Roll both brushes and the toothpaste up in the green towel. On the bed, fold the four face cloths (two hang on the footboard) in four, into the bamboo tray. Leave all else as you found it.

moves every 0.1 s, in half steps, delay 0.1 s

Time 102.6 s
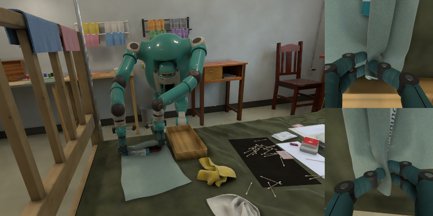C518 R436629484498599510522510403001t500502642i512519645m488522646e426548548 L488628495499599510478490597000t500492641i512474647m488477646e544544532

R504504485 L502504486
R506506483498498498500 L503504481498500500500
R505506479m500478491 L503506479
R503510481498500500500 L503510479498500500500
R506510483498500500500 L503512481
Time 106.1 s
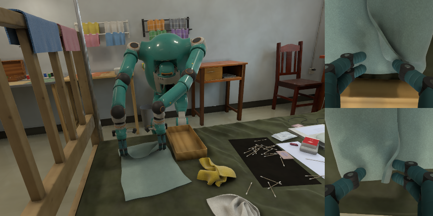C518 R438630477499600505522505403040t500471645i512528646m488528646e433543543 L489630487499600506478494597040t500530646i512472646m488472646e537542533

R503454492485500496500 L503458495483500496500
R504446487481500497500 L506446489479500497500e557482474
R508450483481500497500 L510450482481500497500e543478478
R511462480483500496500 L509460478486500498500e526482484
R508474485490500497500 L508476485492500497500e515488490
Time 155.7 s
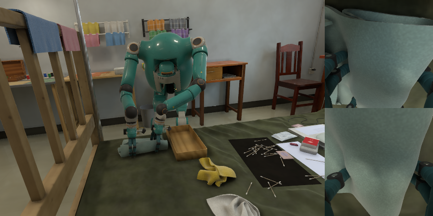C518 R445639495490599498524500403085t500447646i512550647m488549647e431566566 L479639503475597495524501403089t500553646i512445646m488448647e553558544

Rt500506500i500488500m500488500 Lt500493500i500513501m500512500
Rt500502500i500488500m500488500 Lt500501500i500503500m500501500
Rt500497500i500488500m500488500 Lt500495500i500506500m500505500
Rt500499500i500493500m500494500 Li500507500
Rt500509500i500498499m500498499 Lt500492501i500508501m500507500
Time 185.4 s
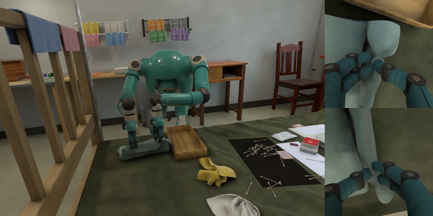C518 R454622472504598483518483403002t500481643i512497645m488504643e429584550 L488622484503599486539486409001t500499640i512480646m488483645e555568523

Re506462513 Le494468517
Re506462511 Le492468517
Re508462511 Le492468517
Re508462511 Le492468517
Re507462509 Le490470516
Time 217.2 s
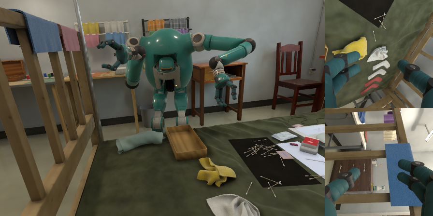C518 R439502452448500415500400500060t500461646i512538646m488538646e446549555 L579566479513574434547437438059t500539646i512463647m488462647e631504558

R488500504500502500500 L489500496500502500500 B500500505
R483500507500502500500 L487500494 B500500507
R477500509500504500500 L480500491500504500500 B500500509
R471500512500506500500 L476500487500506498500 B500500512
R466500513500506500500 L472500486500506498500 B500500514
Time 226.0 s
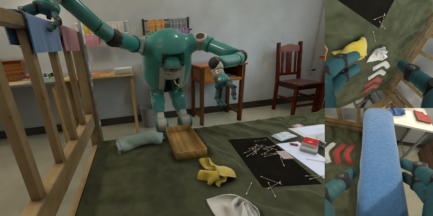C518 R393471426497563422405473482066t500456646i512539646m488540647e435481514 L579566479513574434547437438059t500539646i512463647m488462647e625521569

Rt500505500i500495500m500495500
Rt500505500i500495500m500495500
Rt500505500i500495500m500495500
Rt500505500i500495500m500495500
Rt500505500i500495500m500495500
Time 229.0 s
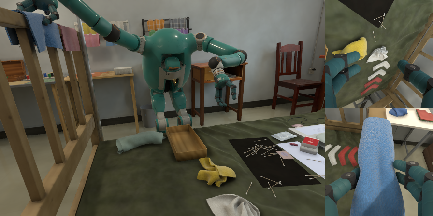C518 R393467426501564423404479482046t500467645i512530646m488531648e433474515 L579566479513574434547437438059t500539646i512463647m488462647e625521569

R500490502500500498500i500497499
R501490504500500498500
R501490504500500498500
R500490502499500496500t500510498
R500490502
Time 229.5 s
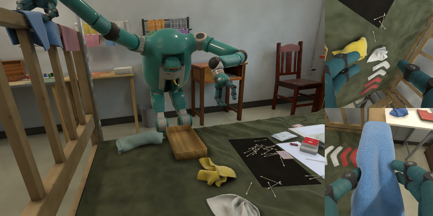C518 R393465426503564423403482482044t500468645i512526645m488531647e432471516 L579566479513574434547437438059t500539646i512463647m488462647e625521569

R500490502500500498500
Rm500489498
Rt500506499i500498500m500491499
Rt500505499i500497500m500492499
Rm500492499
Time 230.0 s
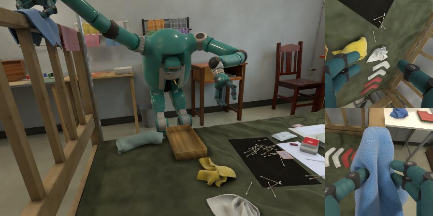C518 R393462427504563422403483482033t500475644i512526645m488525646e431470517 L579566479513574434547437438059t500539646i512463647m488462647e625521569

Rt500505499i500497500m500492498
Rm500491499
Rt500504500i500498500
Rt500504500i500498500
Rt500504500i500497500m500491498
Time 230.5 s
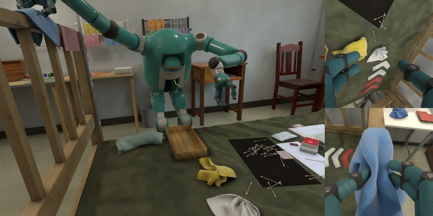C518 R393462427503563422403483482025t500480643i512522645m488522646e431470517 L579566479513574434547437438059t500539646i512463647m488462647e625521569

Ri500497500m500491498
Rt500503500i500497500m500490498
Rt500503500i500497500m500490498
Rm500490498
Rt500503499i500497500m500490498
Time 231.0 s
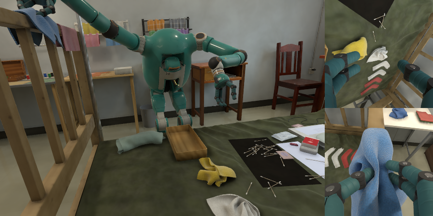C518 R393462427503563422403482482017t500484644i512518645m488520646e431470517 L579566479513574434547437438059t500539646i512463647m488462647e625521569

Rt500503499m500489498
Rt500503499i500497499
hold
Rt500503499m500489497
hold
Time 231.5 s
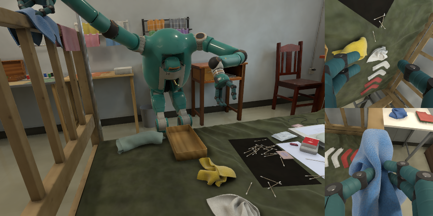C518 R392462427503563422403482482013t500487643i512515644m488518647e431470517 L579566479513574434547437438059t500539646i512463647m488462647e625521569

Ri500499500
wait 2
Rm500489497
R506508497
hold
R504508499
hold
R504506497
hold
R504506499
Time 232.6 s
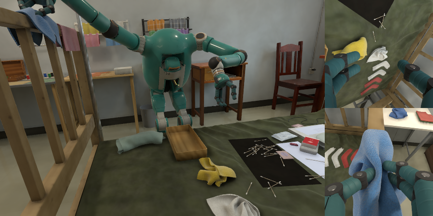C518 R392462427503563422403482482012t500487643i512514644m488518647e431469517 L579566479513574434547437438059t500539646i512463647m488462647e625521569

Ri500499500
R506504499
Rt500503500
hold
Rm500489497
Rt500503499i500499500
Rt500504499m500488497
Rt500505498i500498500m500487496
R504504499t500512495i500493498m500482494
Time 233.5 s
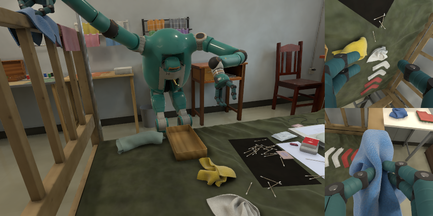C518 R393462427503563422403483482010t500487644i512513644m488517648e431469517 L579566479513574434547437438059t500539646i512463647m488462647e625521569

Rt500516492i500489496m500478491
R504502499
R504502499i500490496m500481492
R502502500t500512494
R500500500m500482492
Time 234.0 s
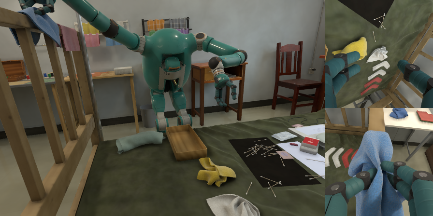C518 R393461427503563423403483482002t500492642i512511644m488512647e431469517 L579566479513574434547437438059t500539646i512463647m488462647e625521569

R500498500
R500498500
R500498500
R500498500
R500496500
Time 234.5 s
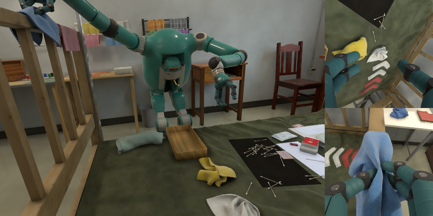C518 R393461427504563423403483482002t500492642i512511644m488511647e431468518 L579566479513574434547437438059t500539646i512463647m488462647e625521569

hold
hold
hold
hold
R503488506499500504500t500513494
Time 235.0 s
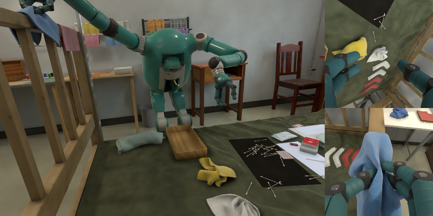C518 R393460427504563423403483482002t500492642i512511644m488511647e431467518 L579566479513574434547437438059t500539646i512463647m488462647e625521569

R507476509496500511500
R516466514494500515500
R523460517493498519500m500482492
R529464518493498519500i500489496
R533472517492500517500
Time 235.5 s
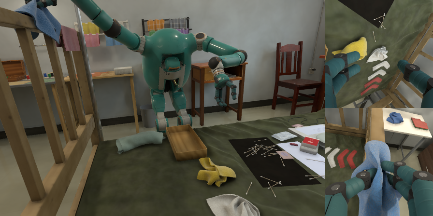C518 R397452431497559419406470482001t500492642i512511644m488511647e437470515 L579566479513574434547437438059t500539646i512463647m488462647e625521569

R539480515494500515500
R546484513496498513500
R552484513496498513500
R556486512498500512500
R556490510497500510500t500513494
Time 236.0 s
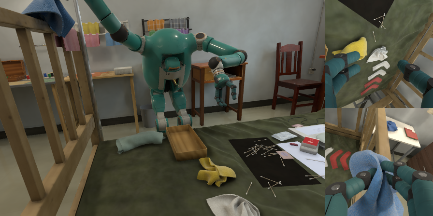C518 R407447434490554417411458483001t500493642i512511645m488511647e445476512 L579566479513574434547437438059t500539646i512463647m488462647e625521569

R554494510496498511500
R550498511497498508500i500488495
R550502513m500482492
R548508513500500500500
R546514513
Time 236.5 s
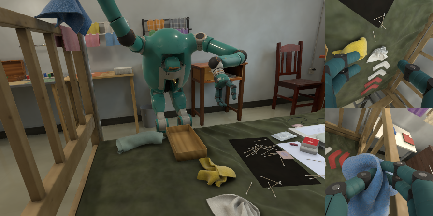C518 R422446438487551415414451484001t500493642i512511645m488511647e455482511 L579566479513574434547437438059t500539646i512463647m488462647e625521569

R544520512
R546524511502500498500
R546528511
R544530512500500498500
R540534512
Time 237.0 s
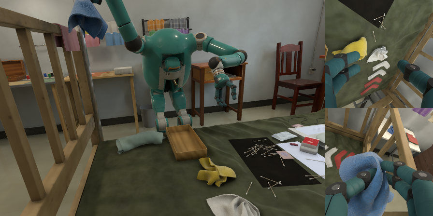C518 R436452441487551415414452484001t500493642i512511645m488510647e464492511 L579566479513574434547437438059t500539646i512463647m488462647e625521569

R534532511502500498500
R525526508
R517520506
R508510503
hold
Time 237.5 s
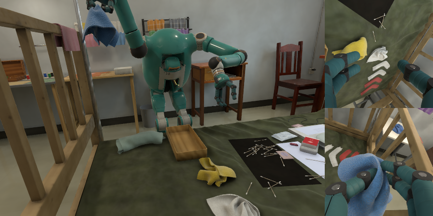C518 R443459444488552415413453484001t500493642i512511645m488510647e468498512 L579566479513574434547437438059t500539646i512463647m488462647e625521569

hold
hold
hold
hold
hold
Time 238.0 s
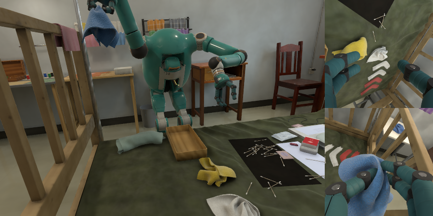C518 R443459444488552415413453484001t500493642i512511645m488510647e468498512 L579566479513574434547437438059t500539646i512463647m488462647e625521569

hold
hold
hold
hold
hold
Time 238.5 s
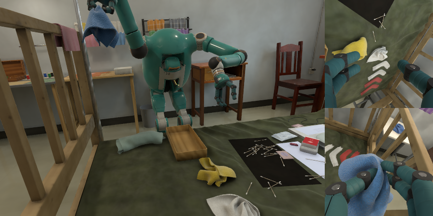C518 R443459444488552415413453484001t500493642i512511645m488510647e468498512 L579566479513574434547437438059t500539646i512463647m488462647e625521569

hold
hold
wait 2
R506502499 L496496499504498497500t500495500i500505500m500505500
R512502498500500498500 L490490497509496493500
R522502497 L481482495516492487500t500495500i500505500m500505500
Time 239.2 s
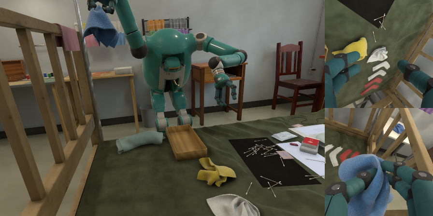C518 R444459444488552415413453483001t500493642i512511645m488510647e469499512 L578566479515575436547437437055t500537646i512464647m488464647e623520566

R528502498497500496500 L477476493522490485500t500499500i500501500m500501500
R530502498 L475474494524488482500t500492498i500506499m500506499
R530502498499498496500 L475474496524488482500t500498500i500502500m500503500
R530502496499498496500 L475474496524488482500t500492498i500506499m500506499
R530504496497500496500 L475476494524490482500t500502500i500499500m500500501
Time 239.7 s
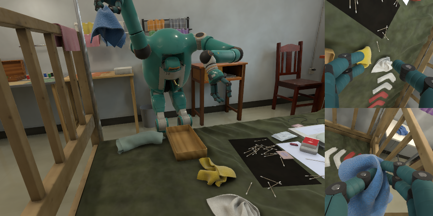C518 R452460443491551415412456483001t500493642i512511645m488510647e474500514 L572560477532583454544444430043t500530645i512470646m488470646e608513552

R532504497497500496500 L475476494524490482500i500499500m500499500
R532502497 L475474494524488482500t500503501
R532502497499498496500 L475474494524488482500m500499500
R530502498 L475476494524488482500
R530502498499500496500 L475476496522490483500
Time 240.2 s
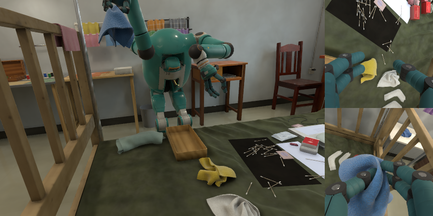C518 R459461442492550414410459484001t500493642i512511645m488510647e478501515 L567553476548584475543453423044t500531645i512470646m488470646e592507544

R530502498497500496500 L475476496522490483500
R530502498497498496500 L477478493522490483500
R528502496 L477480493522490485500
R522502497499500496500 L479484493518492487500
R518502499 L485486496513494490500
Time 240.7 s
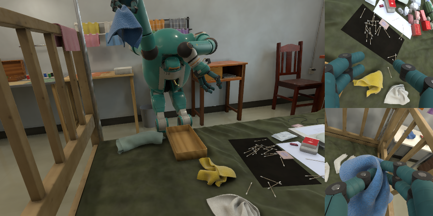C518 R467461441495550413409461483001t500492642i512510645m488510647e482502516 L561547475562579498544463418044t500531645i512470646m488470647e565499539

R514500500 L496490503507496493500
R514500500 L501494504
R514500498500498498500
hold
R500500500 L502500500500500498500
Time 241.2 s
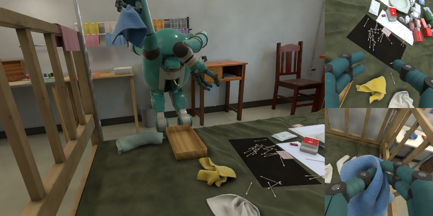C518 R472461441496550413409463483001t500492642i512510645m488510647e485502517 L559545475566575505545466417044t500531645i512470646m488470647e547496542

hold
hold
hold
hold
hold
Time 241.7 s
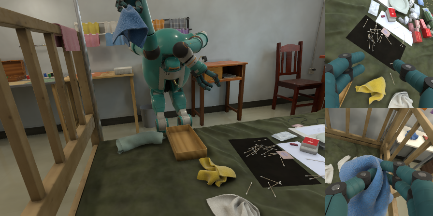C518 R472462441497550413409463483001t500492642i512510645m488510647e485502517 L559545475566575505545466417044t500531645i512470646m488470647e547496542

hold
hold
hold
hold
hold
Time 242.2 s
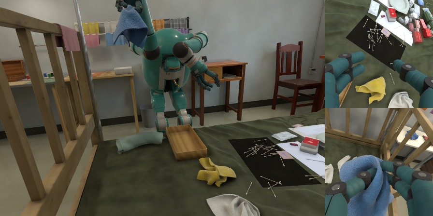C518 R472462441497550413409463483001t500492642i512510645m488510647e485502517 L559545475566575505545466417044t500531645i512470646m488470647e547496542

hold
hold
hold
hold
hold
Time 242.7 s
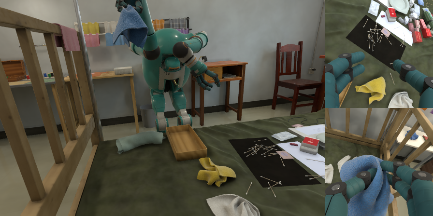C518 R472462441496550413409463483001t500492642i512510645m488510647e485502517 L559545475566575505545466417044t500531645i512470646m488470647e547496542

hold
hold
hold
hold
hold
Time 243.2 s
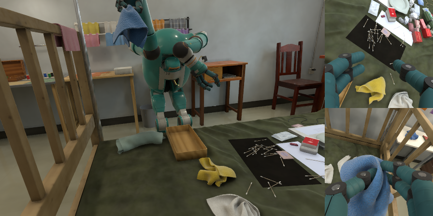C518 R472462441496550413409463483001t500492642i512510645m488510647e485502517 L559545475566575505545466417044t500531645i512470646m488470647e547496542

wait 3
R502500500 L498498498497500507500
R506500499 L496494499494500513500
R514502498498500498500 L496488499491502520500
R518502499 L492484499487502524500
R518502499 L490482499484502527500
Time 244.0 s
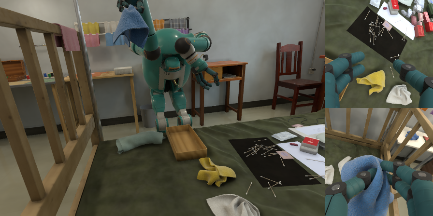C518 R473462441497549413408464483001t500492642i512510645m488510647e485502518 L558543475558581500547466419044t500531645i512470646m488470647e560496539

R516500498500500498500 L490482499484504529500
R516502498 L490482499484504529500e569500502
R516502500500500498500 L490482499486502528500
R516502500500500498500 L490482499486502528500
R516502498500500498500 L490484499486502528500
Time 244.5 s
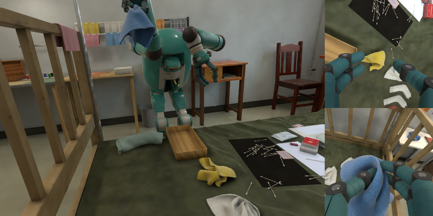C518 R478462441498549413408465483001t500492642i512510645m488510647e488503519 L554538474533593484555467423044t500531645i512470646m488470647e582497540

R518500497498500498500 L490484497484504529500
R518500497498500498500 L490484497484504529500
R518502499500500498500 L492484499486502528500
R518502499500500498500 L490484499486502528500
R516502498500498498500 L490484499484504529500
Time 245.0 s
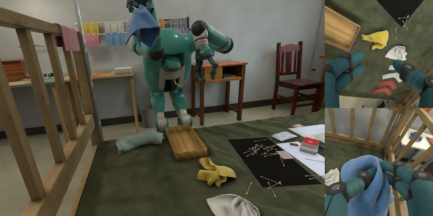C518 R483463440498548412407467483001t500492642i512510645m488510647e490503520 L551534474510595471560471426044t500531645i512470646m488470647e592501543

R516502498499498496500 L490484499484504529500
R516500498 L492484499484504529500
R518500499t500514493 L492486497486502526500
R518502499498500498500 L490486497486502526500
R516502498 L490484499484504529500
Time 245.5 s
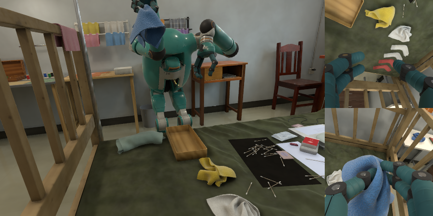C518 R487463440500547412407468483001t500492642i512510645m488510647e492503521 L547530473485589458565477428044t500531645i512470646m488470647e602507548

R516502498500500498500 L490486499484504529500
R518500497500500498500 L490486499484504529500
R516502498500500498500 L490486499484504529500
R516502500500500498500 L490486497486502526500
R516502500 L490486497484502527500
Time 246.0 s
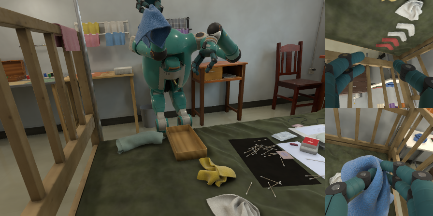C518 R492463439501547412406470483001t500492642i512510645m488510647e494504522 L544525473461575446568484428044t500531645i512470646m488470647e609516554

R518502497500500498500 L490486499484504529500
R518502497497500496500 L492488499484504529500
R518502499 L490488497484504529500
R516502500500500498500 L488488498484502529500
R516502498500498498500 L488486498484502527500
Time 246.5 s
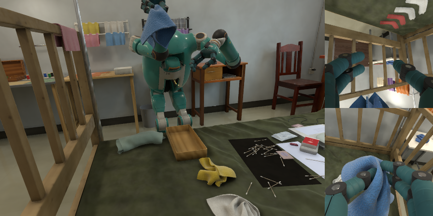C518 R497464439502546411406472483001t500492642i512510645m488510647e496504523 L541521472442553438569491428044t500531645i512470646m488470647e612526560

R516500498 L490488497484504527500
R516502498500500498500 L490488497486504528500
R516500500 L490490499486502526500
R514502500500500498500 L490490499487502522500
R510500499 L494492499490502518500
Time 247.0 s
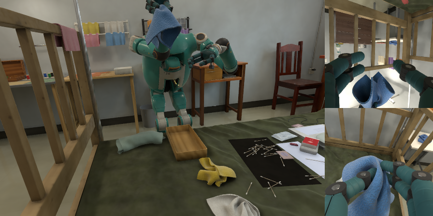C518 R501464438504545411405473483001t500492642i512510645m488510647e498504525 L537517471430527434568499427044t500531645i512470646m488470647e609538567

R506500499500500498500 L496494499494502511500
R504500499 L498498498497500507500
L500500500
hold
L500500500
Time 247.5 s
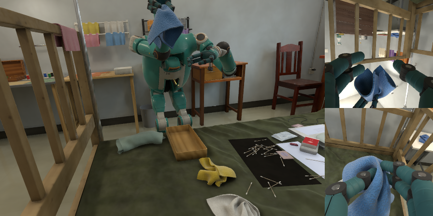C518 R502464438504545411405474483001t500492642i512510645m488510647e499504525 L536516471428521433568501427044t500531645i512470646m488470647e608540568

hold
hold
L498500500
hold
hold
hold
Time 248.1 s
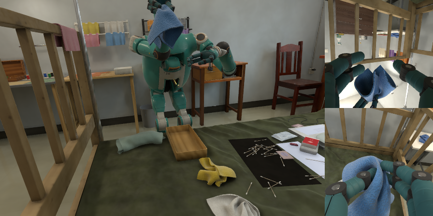C518 R502464438504545411405474483001t500492642i512510645m488510647e499504525 L536516471428521433568500427044t500531645i512470646m488470647e608540568

Le514488498
L500498500e536468499
L500498500e548452497
Le550444497
L500500500e546440497
